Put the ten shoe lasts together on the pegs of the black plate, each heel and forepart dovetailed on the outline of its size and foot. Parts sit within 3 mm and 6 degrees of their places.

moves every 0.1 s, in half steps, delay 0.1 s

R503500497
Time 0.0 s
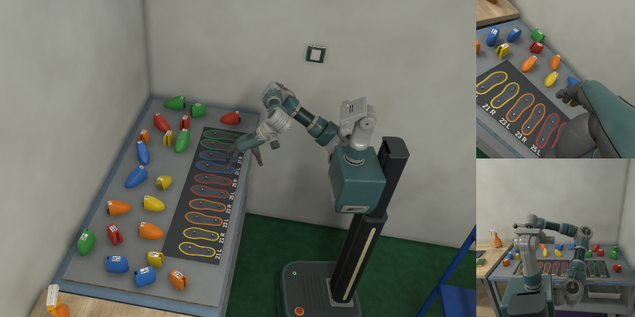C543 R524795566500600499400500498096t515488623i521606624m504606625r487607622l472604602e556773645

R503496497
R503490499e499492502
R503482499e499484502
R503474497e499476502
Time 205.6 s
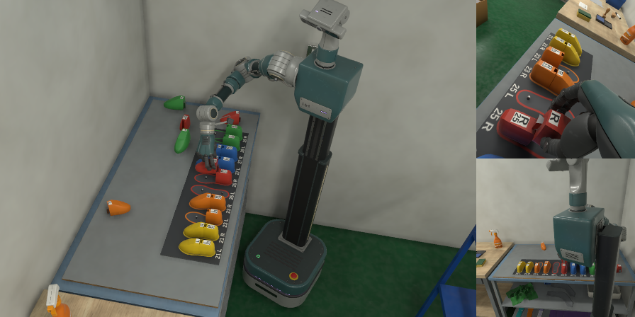C543 R495851621521598499481503402035t515521624i524568625m506572625r490543556l478542551e529787714

R504538501
R504538501
R504536501
R504530501
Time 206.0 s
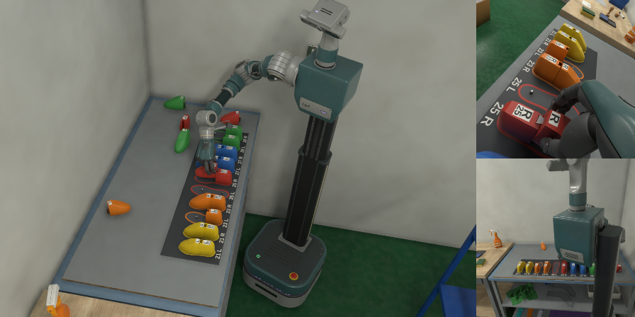C543 R495858622521598499483502402035t515520624i524568625m506572625r490543556l478542551e530790712

R504526501
R504522499
R504520499t502536488i497483495
R504514501
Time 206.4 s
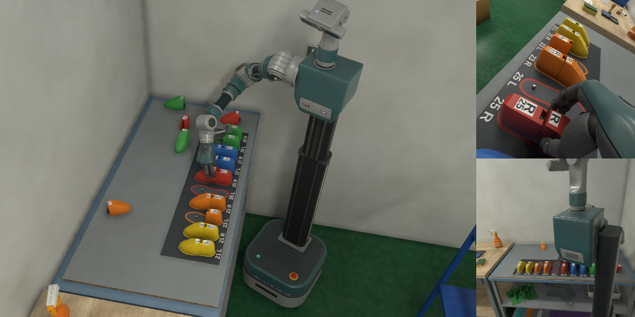C543 R495863622521598499483502402035t515520624i524568625m506572625r490543556l478542551e530792711

hold
hold
hold
hold
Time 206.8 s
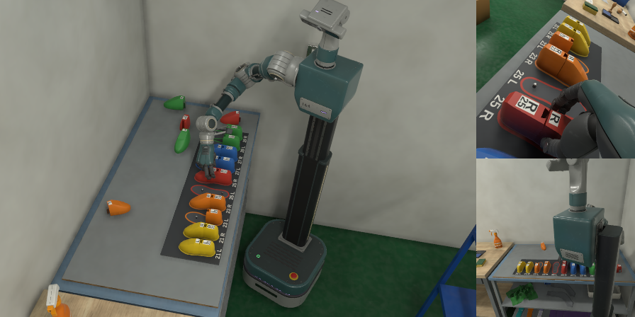C543 R495864622521598499483502402035t515520624i524568625m506572625r490543556l478542551e531792710

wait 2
R504504499t502529491i498486496m500484494
Rt500511498i499495499m500494498
R504502499t500499500i500501500m500501500
R504496499t500499500
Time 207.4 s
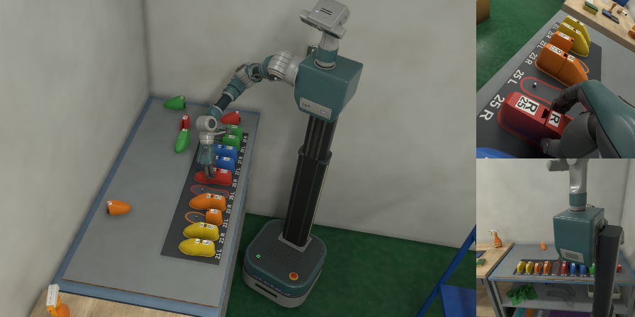C543 R495864622521598499483502402035t515520624i523568625m506572625r490543556l478542551e531792710

R503472499t500499500i500502500m500502500
R501444503500502500500t501499500i500502500m500502500
R497432520500514500500t500495500i500506500m500505500r500500501l500500501
R490438539501526503500t500498500m500504500r500497503l500499504
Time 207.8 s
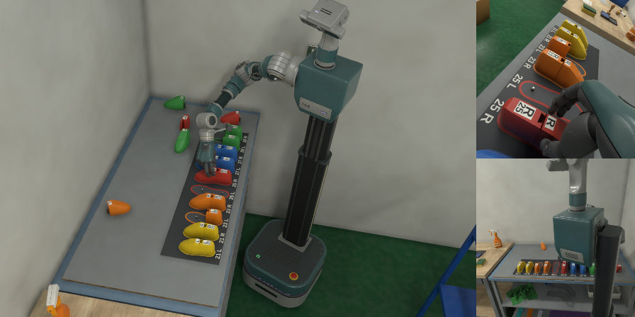C543 R495858622521598499482503402039t515518624i523570625m506574625r490543556l478542551e530789712

R486458550501534503500t500494500i500510500m500508500r500498506l500499503
R485478552499536502500t500493500i500510500m500508500r500500504l501498505
R485490552499538502500t500494500m500505500r500500503l500500503
R483494551501538503500i500504500m500502500r500500502l500500503e577516505
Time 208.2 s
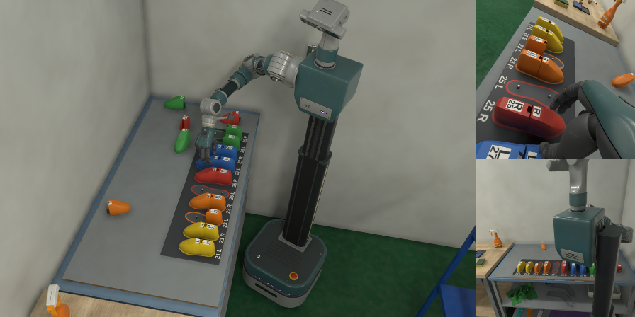C543 R492849632518598494460502408055t515512625i523580625m506583625r490541561l478540555e541785720

R481498551503536503500l500500502e582532492
R482498549501536503500r500500502e569524491
R484500550502538501500r500500502l501500501
R483500551504538501500l501500501e542496502
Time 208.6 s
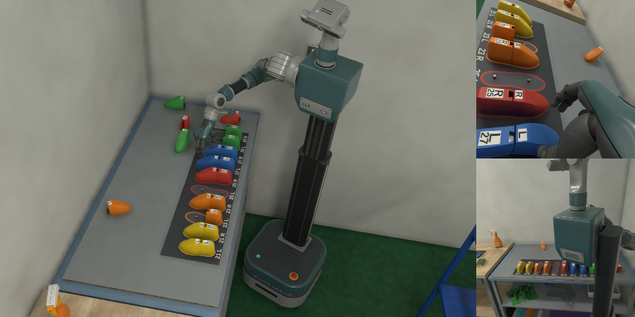C543 R488848644514598490436501423061t515509624i524584625m506584625r490541563l478540558e558789720

R481500551503536503500r500500502e538496501
R481500551501536503500e540504495
R482500549502538501500r500499501l500499501
R482498549504538501500
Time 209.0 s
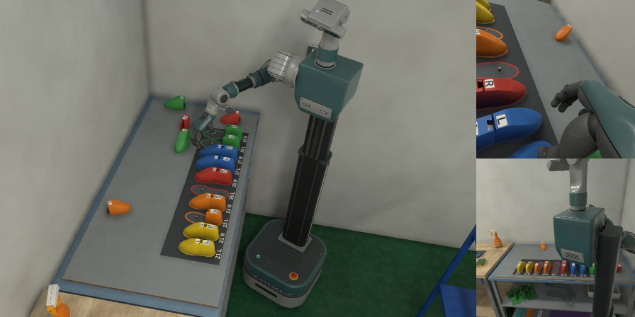C543 R484848655510599488417501445061t515508624i524584625m506584625r490541565l479540559e568789719

R482498549504536501500
R481500551504536501500
R481500551504536501500
R480500550502536501500
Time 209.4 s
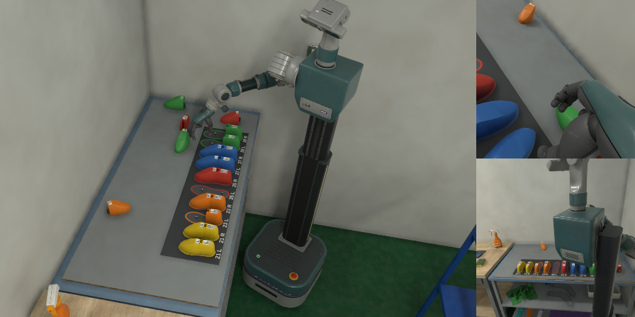C543 R480847667505599488405501470061t515508624i524584625m506584625r490540566l479539560e575793715

R480500550502538501500
R480500548504538501500
R482498549504536501500
R481498551504536501500
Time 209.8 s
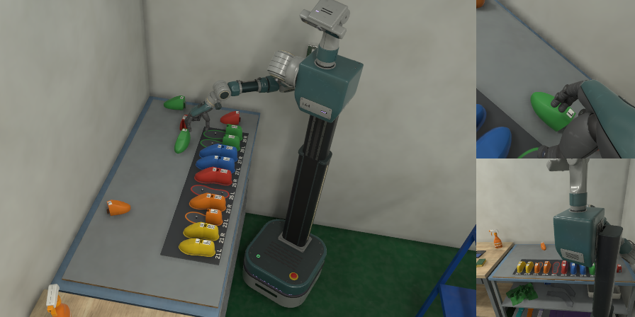C543 R476847679501599488400501499061t515508624i524584625m506584625r490540566l479539560e579798710

R481500551504538499500
R480500550504538499500
R480498550504536499500
R481500551503536499500
